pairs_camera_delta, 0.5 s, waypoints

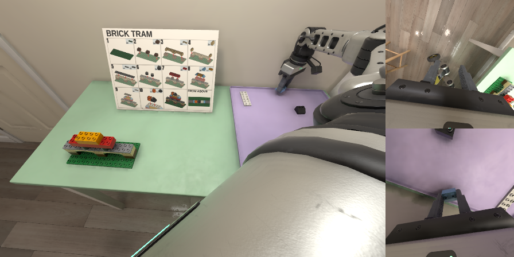R 417 -191 669, 0 61 80, -84 43 -32, 30. L -463 274 153, 0 60 80, -15 -79 60, 46. Base. Head -37 53. Camera 459, 0 -61 -80

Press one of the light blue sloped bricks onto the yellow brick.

R: position x=-70 y=+0 z=-55 rotation rx=-0.1 ry=-15.8 rz=-21.0 grip=-29 | L: position x=+0 y=+0 z=+0 | base forward=+0 left=+0 turn_left=+0.0
